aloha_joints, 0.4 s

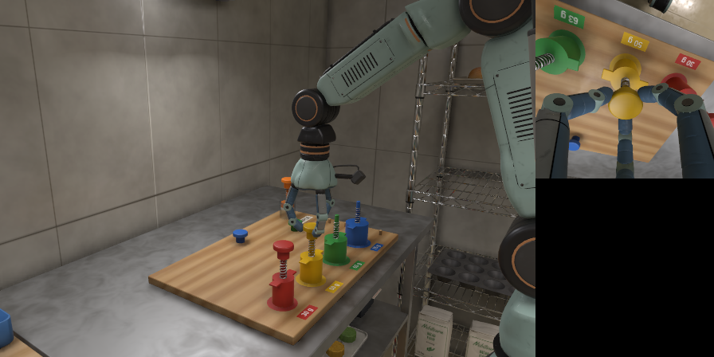R joints -3 0 114 -1 55 -80, 372 21 145, 0 0 -100, 10 99 0, 32, tips 0 -23 145, 21 13 145, -21 13 145. Torso joints 160. Base. Camera -92 721 477, 62 -74 -26, -76 -64 0
[-0.058, -0.001, 1.998, -0.013, 0.953, -1.404, 0.23, 0.000, -0.023, 0.145, 0.021, 0.013, 0.145, -0.021, 0.013, 0.145, 0.160, 0.000, 0.000, 0.000]

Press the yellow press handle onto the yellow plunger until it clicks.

[-0.061, 0.011, 2.009, -0.019, 0.935, -1.398, 0.12, 0.000, 0.010, 0.125, -0.018, -0.011, 0.113, 0.019, -0.011, 0.113, 0.159, 0.000, 0.000, 0.000]
